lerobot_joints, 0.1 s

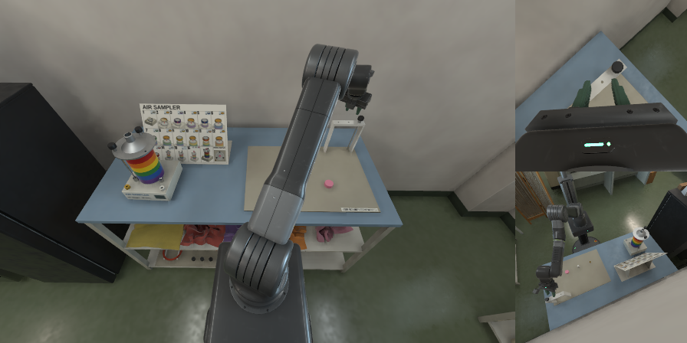R joints 25 61 45 -9 44 17, 749 -420 1037, 41 -31 -86, -61 -79 0, 38. Torso joints 533. Base. Head 1 49. Camera -90 0 1571, 65 1 -76, 2 -100 0
{"j1.pos": 25.0, "j2.pos": 61.0, "j3.pos": 44.7, "j4.pos": -9.0, "j5.pos": 44.4, "j6.pos": 17.4, "grip.pos": 35, "t1.pos": 533.0, "forward.pos": 0.0, "left.pos": 0.0, "turn_left.pos": 0.0, "pan.pos": 1.0, "tilt.pos": 49.2}

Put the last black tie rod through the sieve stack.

{"j1.pos": 28.7, "j2.pos": 65.4, "j3.pos": 36.4, "j4.pos": -3.0, "j5.pos": 45.7, "j6.pos": 5.9, "grip.pos": 35, "t1.pos": 533.0, "forward.pos": 0.0, "left.pos": 0.0, "turn_left.pos": 0.0, "pan.pos": 0.9, "tilt.pos": 49.2}
